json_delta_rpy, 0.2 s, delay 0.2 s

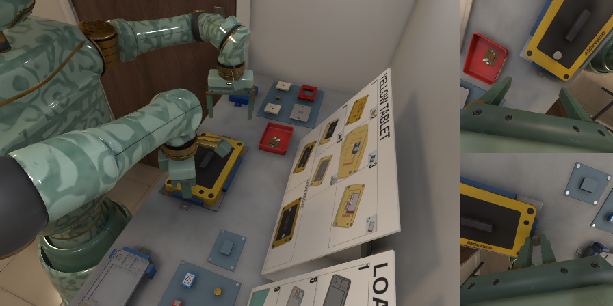R 427 17 64, -1 -1 -100, 45 -90 0, 17. L 445 277 92, -1 -2 -100, -96 -26 1, 97. Camera 646 -330 565, -23 68 -70, 95 31 -1

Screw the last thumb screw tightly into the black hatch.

{"right": {"position": {"x": -1.6, "y": 12.4, "z": -7.4}, "rotation": {"roll": 0.1, "pitch": -0.1, "yaw": 3.1}, "grip": 0.08}, "left": {"position": {"x": 4.1, "y": 20.2, "z": 4.1}, "rotation": {"roll": 0.0, "pitch": 0.1, "yaw": 4.2}, "grip": 1.00}}
